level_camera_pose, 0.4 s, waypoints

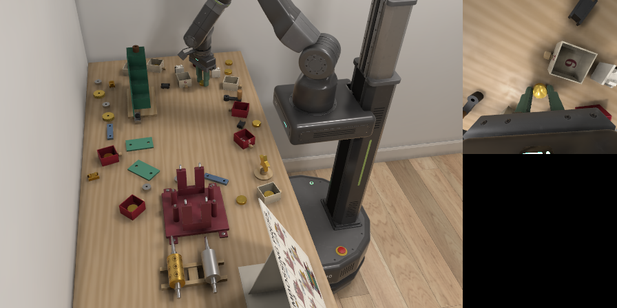R -93 1080 1625, 0 100 0, -65 0 76, 30. Base. Camera 1097, 1 67 74, 100 -2 0
R477770656500600500435500576030 B500500500

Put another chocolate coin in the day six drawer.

R471760657501600500428500570028
